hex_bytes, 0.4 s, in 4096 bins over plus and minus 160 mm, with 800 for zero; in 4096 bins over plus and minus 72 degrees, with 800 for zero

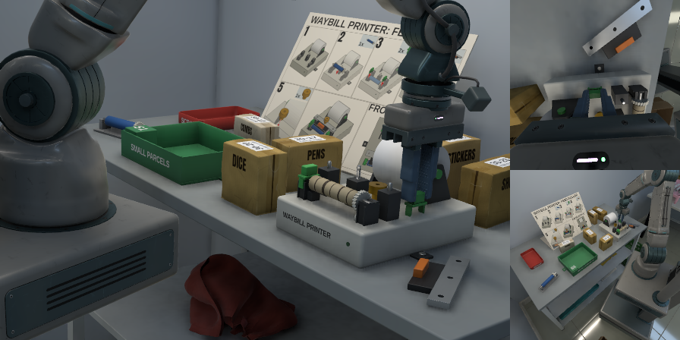R 237 315 1026, 0 100 0, -81 0 -59, 21. Base. Camera 399, 1 28 96, 100 -5 0

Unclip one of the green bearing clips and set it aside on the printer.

8017FF807800800800AD3800800800
